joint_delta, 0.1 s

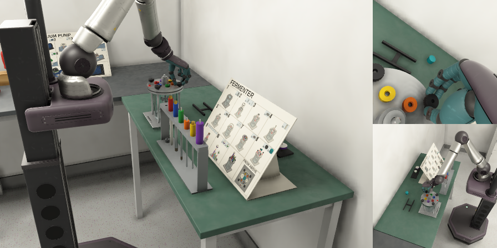R joints -13 40 37 110 88 -43 -66, 473 286 194, 0 1 -100, 100 0 0, 16, tips 14 30 124, 24 60 125, 7 62 125, -10 42 57, -22 42 51. Torso joints 802. Base. Camera 75 -1169 711, 26 86 -43, 96 -28 0

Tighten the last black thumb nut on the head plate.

R463516495469563413558485t506537483i496482493m499482491r500500500l501499501 B500500500
